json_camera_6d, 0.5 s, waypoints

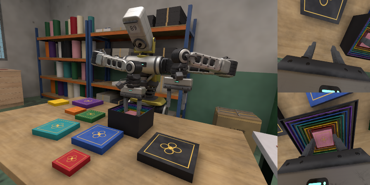R -32 92 661, -5 98 18, -88 -13 45, 59. L 161 57 598, -5 98 19, -88 -13 46, 51. Base. Camera 1097, 5 -98 -19
{"right": {"position": [-0.032, 0.092, 0.661], "rotation": [-0.463, 0.140, -0.875, -0.885, -0.130, 0.447], "gripper": 0.059}, "left": {"position": [0.161, 0.057, 0.598], "rotation": [-0.472, 0.143, -0.870, -0.880, -0.133, 0.456], "gripper": 0.051}, "base": [0.000, 0.000, 0.000]}

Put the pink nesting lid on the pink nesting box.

{"right": {"position": [-0.033, 0.092, 0.661], "rotation": [-0.463, 0.141, -0.875, -0.885, -0.130, 0.447], "gripper": 0.074}, "left": {"position": [0.161, 0.057, 0.598], "rotation": [-0.472, 0.143, -0.870, -0.880, -0.133, 0.456], "gripper": 0.051}, "base": [0.000, 0.000, 0.000]}
